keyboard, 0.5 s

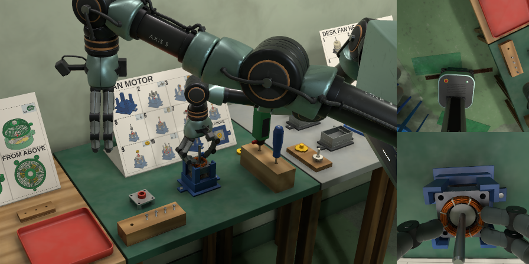R 12 872 1374, 4 100 1, -85 4 -52, 35, tips 0 -28 130, 12 25 131, -12 25 131. L -170 492 899, -3 100 2, -4 -2 100, 126, tips 0 75 145, 12 -74 147, -12 -74 147. Base. Camera 964, 1 49 87, 100 -1 0

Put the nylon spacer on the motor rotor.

R> d1 r4 thumb 0 2 0
